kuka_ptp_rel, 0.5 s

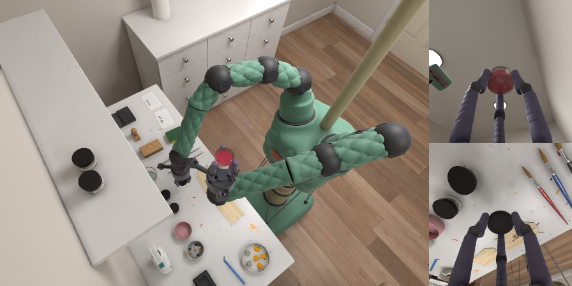R joints 10 54 14 78 -36 35 -145, 591 -230 81, 1 0 -100, -25 -97 0, 47. L joints -15 25 80 15 -21 -114 65, 581 19 708, -1 0 100, 100 0 1, 45. Torso joints 322. Camera 793 235 1312, -32 -38 -87, -81 58 4

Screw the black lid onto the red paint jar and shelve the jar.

R: PTP_REL {A1 -4.13, A2 -11.66, A3 -2.70, A4 6.26, A5 5.49, A6 8.46, A7 -5.61}
R: GRIP(37.2)
L: PTP_REL {A1 0.01, A2 0.05, A3 -0.05, A4 -0.02, A5 0.01, A6 0.01, A7 0.01}
L: GRIP(35.5)
